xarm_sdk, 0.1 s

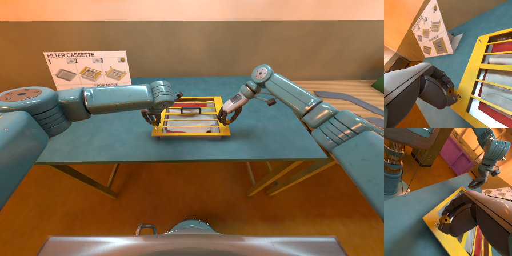R 539 -162 90, 0 0 -100, -25 97 0, 17, tips 15 29 124, 24 60 125, 6 62 125. L 536 174 90, 0 0 -100, -53 -85 0, 17, tips 15 -30 124, 24 -61 125, 7 -62 125. Base. Head 0 50. Camera 137 0 522, 64 0 -77, 0 -100 0
right.set_servo_cartesian([539.1, -161.8, 90.1, 179.7, -0.1, -165.8])
right.set_gripper_position(152)
right.move_thumb(15.3, 28.8, 124.2)
right.move_index(23.7, 60.1, 125.2)
right.move_middle(6.0, 61.7, 125.5)
left.set_servo_cartesian([536.1, 173.9, 89.6, -179.9, 0.0, -31.8])
left.set_gripper_position(153)
left.move_thumb(15.3, -29.6, 124.0)
left.move_index(23.7, -61.4, 124.9)
left.move_middle(6.5, -62.5, 124.8)
base.move(0.0, 0.0, 0.0)
head.move(0.0, 49.9)

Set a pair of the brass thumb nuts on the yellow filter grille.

right.set_servo_cartesian([539.1, -161.9, 80.1, 179.9, 0.0, -165.7])
right.set_gripper_position(19)
right.move_thumb(16.7, 43.9, 120.2)
right.move_index(22.5, 53.7, 123.0)
right.move_middle(5.6, 54.5, 122.7)
left.set_servo_cartesian([536.1, 173.9, 79.6, -179.9, 0.0, -31.7])
left.set_gripper_position(20)
left.move_thumb(15.7, -43.6, 120.0)
left.move_index(22.5, -54.7, 123.0)
left.move_middle(5.8, -53.8, 121.0)
head.move(-0.1, 49.9)
